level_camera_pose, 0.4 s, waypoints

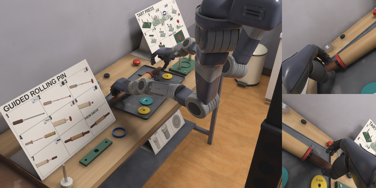R 92 836 1484, -25 95 20, -76 -32 57, 45, tips 15 17 124, 24 77 125, 6 77 125, -10 41 66, -21 39 59. L -95 867 1262, -28 90 32, 65 43 -62, 23, tips 14 -25 124, 20 -64 125, 4 -63 125, -13 -61 121, -27 -60 109. Base. Camera 904, 0 57 82, 100 0 0
R523709621475595520424468557045t500500500i500500500m500500500r500500500l500500500 L476717566472590532565543438023t500500500i500500500m500500500r500500500l500500500 B500500500

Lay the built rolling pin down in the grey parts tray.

R534689614475595520424468557045t500499500 L477715565477593528567536436043t500511500i500487500m500486500r500488500l499483500
